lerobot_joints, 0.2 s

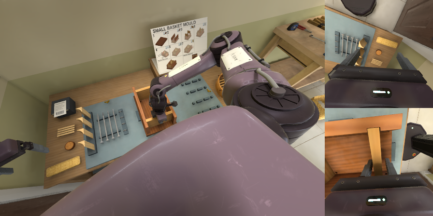R joints 71 48 -114 105 -57 -21 69, 362 -207 118, -1 -1 -100, -97 26 0, 38. L joints -44 126 27 112 -60 15 137, 438 333 334, 0 0 -100, 0 100 0, 110. Torso joints 929. Base. Head -36 61. Camera 109 -38 821, 38 -28 -88, -59 -80 0
{"right_j1.pos": 71.3, "right_j2.pos": 47.8, "right_j3.pos": -113.5, "right_j4.pos": 105.1, "right_j5.pos": -56.5, "right_j6.pos": -21.3, "right_j7.pos": 68.7, "right_grip.pos": 34, "left_j1.pos": -44.0, "left_j2.pos": 125.9, "left_j3.pos": 27.2, "left_j4.pos": 111.8, "left_j5.pos": -59.9, "left_j6.pos": 15.1, "left_j7.pos": 137.4, "left_grip.pos": 100, "t1.pos": 929.0, "forward.pos": 0.0, "left.pos": 0.0, "turn_left.pos": 0.0, "pan.pos": -36.4, "tilt.pos": 61.4}

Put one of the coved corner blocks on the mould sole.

{"right_j1.pos": 76.2, "right_j2.pos": 51.5, "right_j3.pos": -110.3, "right_j4.pos": 112.5, "right_j5.pos": -64.1, "right_j6.pos": -19.6, "right_j7.pos": 73.2, "right_grip.pos": 34, "left_j1.pos": -43.9, "left_j2.pos": 125.9, "left_j3.pos": 27.2, "left_j4.pos": 111.8, "left_j5.pos": -59.9, "left_j6.pos": 15.1, "left_j7.pos": 137.4, "left_grip.pos": 100, "t1.pos": 929.1, "forward.pos": 0.0, "left.pos": 0.0, "turn_left.pos": 0.0, "pan.pos": -36.4, "tilt.pos": 61.4}
